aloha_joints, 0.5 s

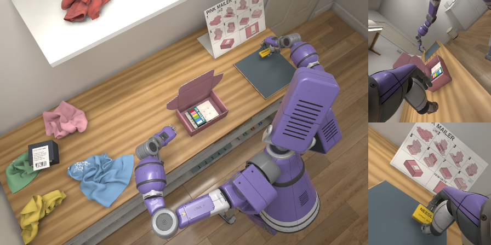R joints 64 65 -31 59 75 -52 -12, 551 -572 888, 1 -1 -100, 99 -11 1, 35, tips 16 20 124, 21 70 125, 4 70 125, -13 69 121. L joints 122 80 -102 109 -51 52 102, 455 251 997, 27 -14 -95, -5 99 -16, 41, tips 15 -19 124, 21 -75 126, 4 -75 125, -13 -76 121. Torso joints 432. Base. Camera 75 492 2212, 30 -27 -92, -64 -77 2
[2.134, 1.395, -1.780, 1.900, -0.897, 0.909, 1.782, 0.43, 0.015, -0.019, 0.124, 0.021, -0.075, 0.126, 0.004, -0.075, 0.125, -0.013, -0.076, 0.121, 1.126, 1.132, -0.534, 1.035, 1.307, -0.912, -0.213, 0.36, 0.016, 0.020, 0.124, 0.021, 0.070, 0.125, 0.004, 0.070, 0.125, -0.013, 0.069, 0.121, 0.432, 0.000, 0.000, 0.000]

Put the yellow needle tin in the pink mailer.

[2.134, 1.394, -1.780, 1.899, -0.897, 0.909, 1.782, 0.43, 0.015, -0.019, 0.125, 0.021, -0.076, 0.126, 0.004, -0.075, 0.125, -0.013, -0.076, 0.121, 0.907, 1.374, -0.463, 1.451, 1.511, -0.909, -0.201, 0.21, 0.015, 0.037, 0.120, 0.021, 0.060, 0.123, 0.004, 0.064, 0.124, -0.013, 0.067, 0.121, 0.432, 0.000, 0.000, 0.000]
